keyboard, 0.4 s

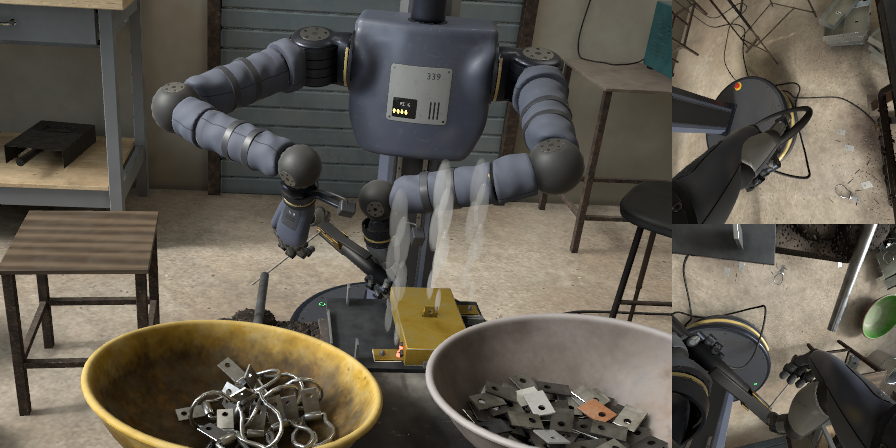R 3 629 1331, 36 45 82, -46 85 -26, 50, tips 15 14 124, 21 79 125, 4 79 125, -12 80 122, -28 82 109. L 121 754 1275, -37 89 -28, -68 -46 -57, 0, tips 63 -97 79, 22 -41 61, 5 -44 80, -12 -34 69, -29 -46 76. Base. Camera 1296, 3 42 91, 100 -6 0

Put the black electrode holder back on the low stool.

R> d20 f19 w8 i2 e2 j2
